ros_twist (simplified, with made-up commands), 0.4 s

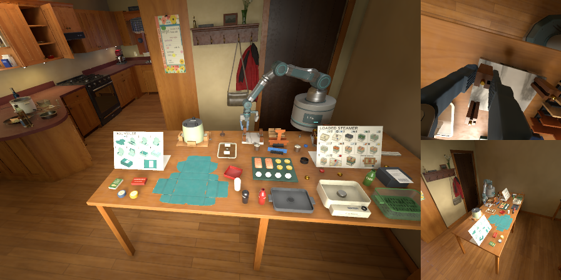R 346 -555 853, 2 3 -100, -20 98 2, 27. Base. Camera 1851 -239 1730, -76 -36 -55, -38 92 -7

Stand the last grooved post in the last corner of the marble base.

twist: {linear: {x: 0.000, y: -0.001, z: -0.022}, angular: {x: 0.00, y: 0.00, z: 0.00}}
gripper: {position: 0.000}
cmd_vel: {linear: {x: 0.000, y: 0.000}, angular: {z: 0.000}}
